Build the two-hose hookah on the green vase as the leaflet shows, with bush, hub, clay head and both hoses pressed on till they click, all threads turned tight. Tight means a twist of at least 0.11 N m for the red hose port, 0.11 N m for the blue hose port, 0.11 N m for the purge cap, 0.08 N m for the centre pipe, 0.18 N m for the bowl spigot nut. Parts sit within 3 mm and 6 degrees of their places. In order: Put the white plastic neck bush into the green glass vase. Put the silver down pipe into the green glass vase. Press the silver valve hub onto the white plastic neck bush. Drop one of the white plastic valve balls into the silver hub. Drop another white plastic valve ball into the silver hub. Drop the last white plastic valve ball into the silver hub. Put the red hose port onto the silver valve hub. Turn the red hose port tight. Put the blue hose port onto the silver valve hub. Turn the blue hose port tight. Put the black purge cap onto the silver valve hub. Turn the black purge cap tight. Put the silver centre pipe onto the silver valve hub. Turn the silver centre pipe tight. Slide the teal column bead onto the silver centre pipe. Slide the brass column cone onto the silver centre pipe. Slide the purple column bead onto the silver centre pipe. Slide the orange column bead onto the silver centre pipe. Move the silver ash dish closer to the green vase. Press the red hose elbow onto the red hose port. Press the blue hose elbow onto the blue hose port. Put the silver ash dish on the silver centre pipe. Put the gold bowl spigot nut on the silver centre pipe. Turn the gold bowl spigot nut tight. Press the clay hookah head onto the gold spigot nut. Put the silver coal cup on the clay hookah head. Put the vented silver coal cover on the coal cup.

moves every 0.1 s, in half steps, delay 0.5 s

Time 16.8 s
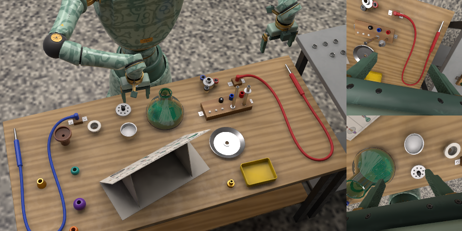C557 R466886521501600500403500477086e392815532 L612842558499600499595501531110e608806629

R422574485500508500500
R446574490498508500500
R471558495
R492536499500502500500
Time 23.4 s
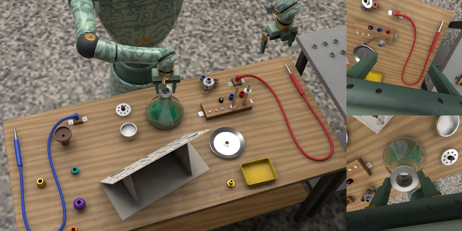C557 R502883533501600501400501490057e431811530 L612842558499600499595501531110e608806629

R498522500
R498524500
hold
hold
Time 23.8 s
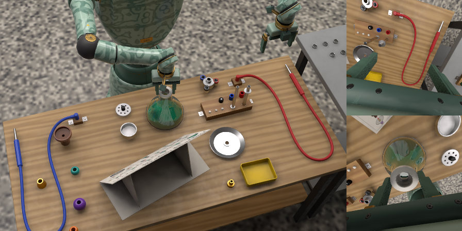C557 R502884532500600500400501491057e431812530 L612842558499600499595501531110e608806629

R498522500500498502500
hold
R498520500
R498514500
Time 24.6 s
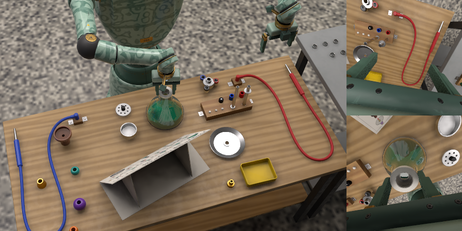C557 R502885532501600500400501491057e432813530 L612842558499600499595501531110e608806629

hold
hold
hold
R500498500500500500511
hold
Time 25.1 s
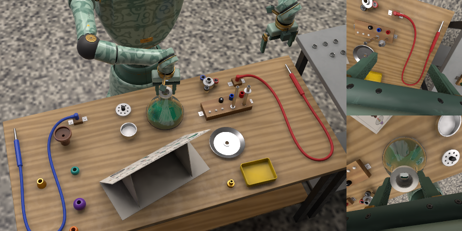C557 R502885532501600500400501491057e431812530 L612842558499600499595501531110e608806629

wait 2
R498498502 L498502500500502500460
R498488502 L492510497500506500460
R494474501 L483524490500514500460
R473460493 L469548478500530500466
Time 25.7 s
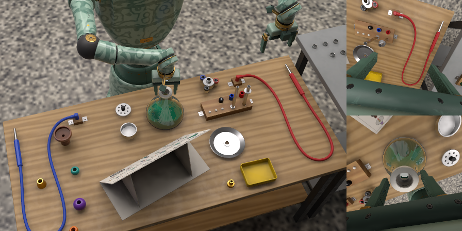C557 R502885532501600500400501491068e431812530 L612842558499600499595501531110e608806629

R446452484 L456570469500544500500
R417458476 L443586463500552500500
R394468470 L441598461500558500500
R383478468e390494507 L447596464500558500500
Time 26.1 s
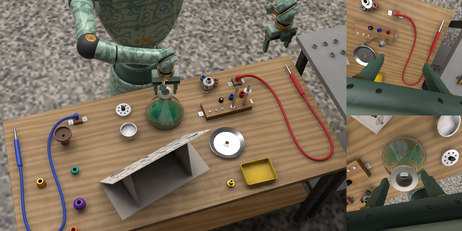C557 R502883532501600500400501491068e431810530 L610844557499600499596501527059e608807628

R383484468e389504515 L456582471498550500500
R383486468 L472560481498534498500
R383486468 L487538492498520498500
R381486468 L496518498500510500500
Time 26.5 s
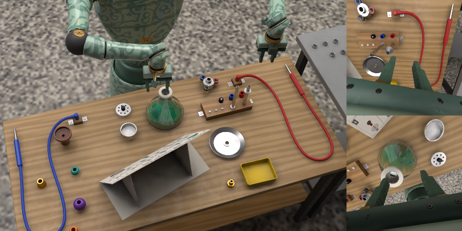C557 R488874528501600500400501490068e413804529 L600861550499600500600501493036e606815621

R383488468 L500504500500504500500
R396490472
R413492476
R438494483 L500500502
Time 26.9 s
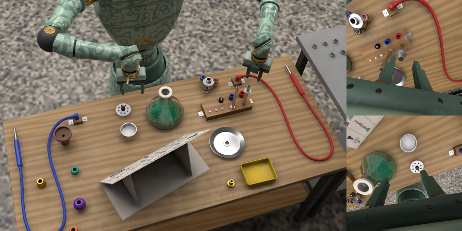C557 R463870520501600500400501490068e388805534 L592877544500600500592500461036e604823616

R463496490
R483498496500500502500
hold
hold
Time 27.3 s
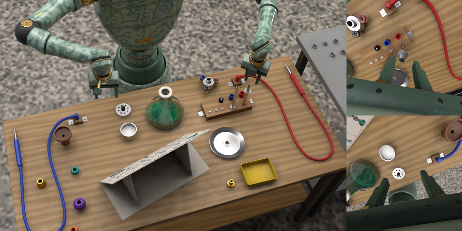C557 R439867513502600500400502490068e371807544 L592879544500600500591500458036e604823616

L498506496
L493514493
L491526491
L493534493
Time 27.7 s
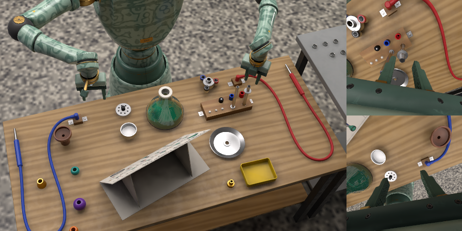C557 R432867511501600500400501490068e368807546 L592879544500600500591500459036e604823616

L496532497
L498524500
L498514500
L500508500
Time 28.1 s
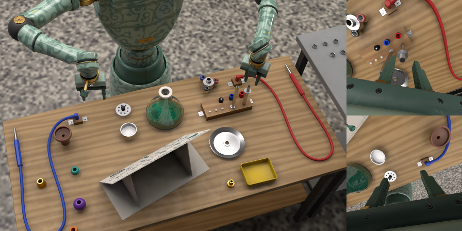C557 R432867511501600500400501490068e368807546 L591881543500600500591500459036e603825614

hold
L500498500500500500464
hold
hold
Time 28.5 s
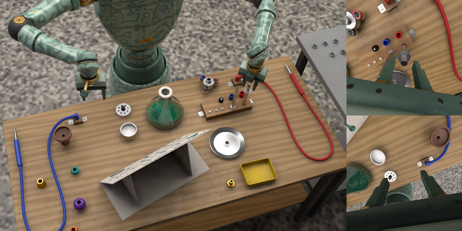C557 R432867511501600500400501490068e368807546 L590888542500600500591500459036e603827613

hold
L500498502
L500488502
L498474502
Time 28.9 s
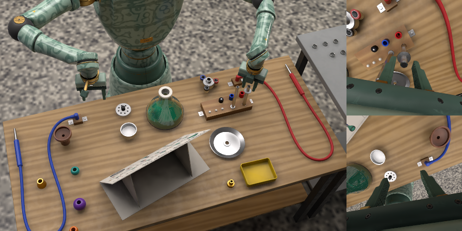C557 R432867511501600500400501490068e368807546 L591888542500600500591500459014e603827613

L498464500
L500458500
L500448498
L495440495
L486434486
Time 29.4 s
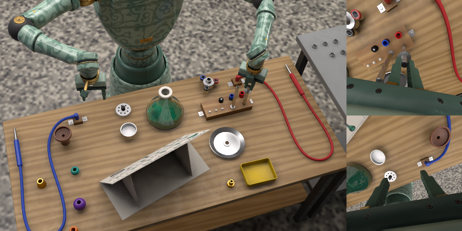C557 R432867511501600500400501490068e368807546 L591887542500600500591500459014e603826614

L478430470
L466432452
L450436436
L435444427
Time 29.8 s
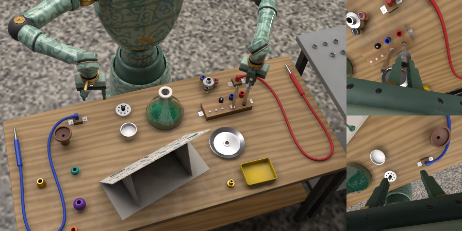C557 R432867511501600500400501490068e368807546 L590877542500600500591500459014e603821613

L421450429
L408452453
L395452480
L390456509498500500500
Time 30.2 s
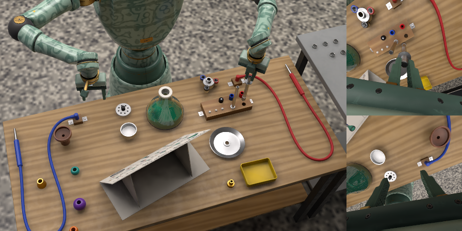C557 R432867511500600500400500490068e368807546 L584862533500600501591501459014e598814601

L391460529
L390464537
L389464535
L389462531
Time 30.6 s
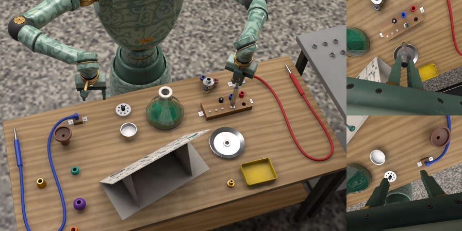C557 R432867511500600500400500490068e368807546 L565851520500600501591500459014e586806588

L387460528
L386462520498500500500
L388468509
L403490500
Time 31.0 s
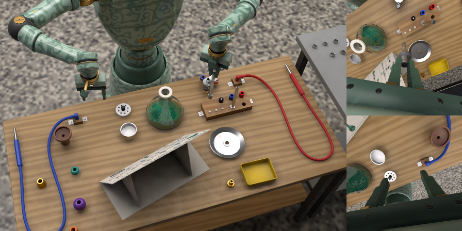C557 R432867511501600500400501490068e368807546 L541842526500600500591500459014e580798585

L423512493
L455524495
L486526498
L498516502
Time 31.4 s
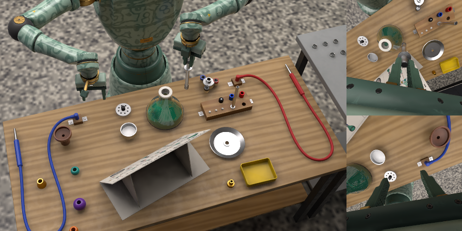C557 R432867511501600500400501490068e368807546 L516834531501600500591499459014e566788579

L500504502
hold
hold
L497508504
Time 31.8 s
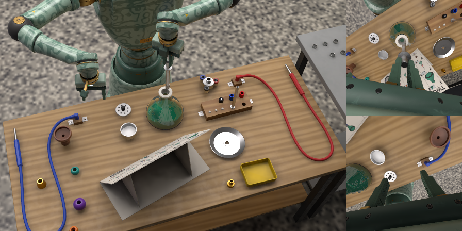C557 R432867511501600500400501490068e368807546 L501837530500600500591500459014e559789575

L493518507
L495520505
L496520502e501520494
L498520502
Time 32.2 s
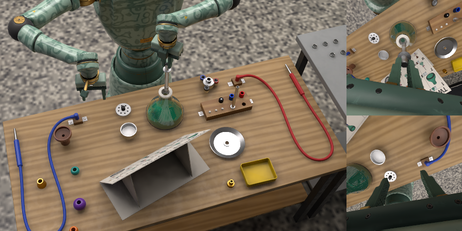C557 R432867511501600500400501490068e368807546 L501838530500600500591500459014e559790575

L500520502
L500516502
L500514502
L500512502
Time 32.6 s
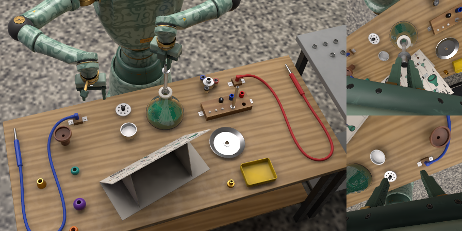C557 R432867511501600500400501490068e368807546 L500842531500600500591500459014e559793574

L500510502
L500508500
L500506500
L500504502
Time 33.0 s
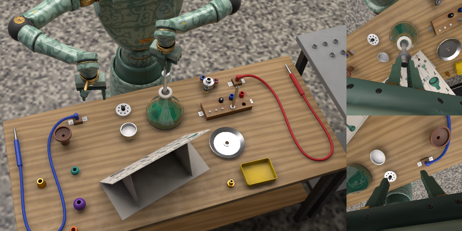C557 R432867511501600500400501490068e368807546 L500846531500600500591500459014e560796573

L500504502
hold
L500500500500500500500
hold
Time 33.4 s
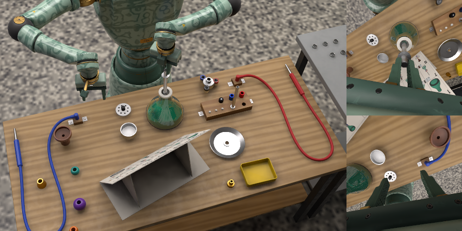C557 R432867511501600500400501490068e368807546 L500849531500600500591500459014e560797573

hold
hold
hold
L498510500
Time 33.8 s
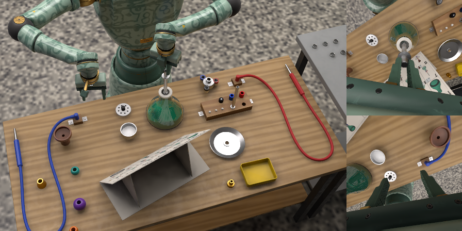C557 R432867511501600500400501490068e368807546 L500850531500600500591500459014e560798573

L498524502
L500544502
L502558500
L500564502
L500564502
L500564502
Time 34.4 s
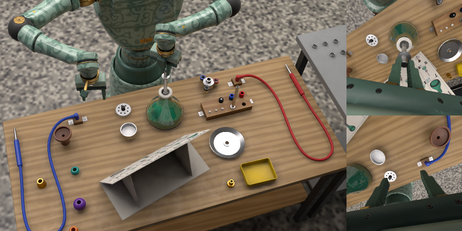C557 R432867511501600500400501490068e368807546 L500852531500600500591500459014e560799572

L500560502
L500548502
L500534500
L500526500
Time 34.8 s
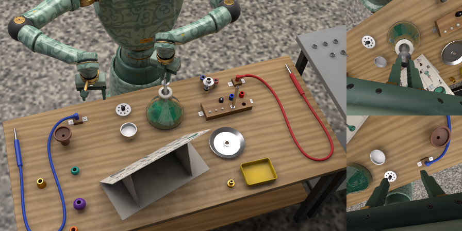C557 R432867511501600500400501490068e368807546 L500865531500600500591500459014e561808571

L500520502
L500512502
L500506500
L500502500
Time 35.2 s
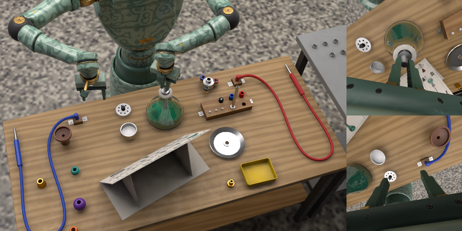C557 R432867511501600500400501490068e368807546 L500877531500600500591500459014e561816571

hold
hold
L500502502500500500510
hold
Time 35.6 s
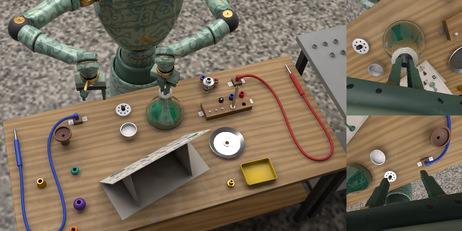C557 R432867511501600500400501490068e368807546 L500881531500600500591500459014e561818571

hold
hold
L500492500
L500480500
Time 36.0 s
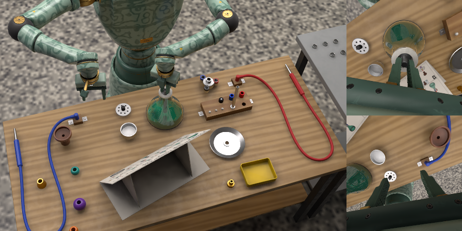C557 R432867511501600500400501490068e368807546 L500881531500600500591500459024e561818571

L511472511500500500524
L536472532e543486519
L561490551e569498534
L578518565
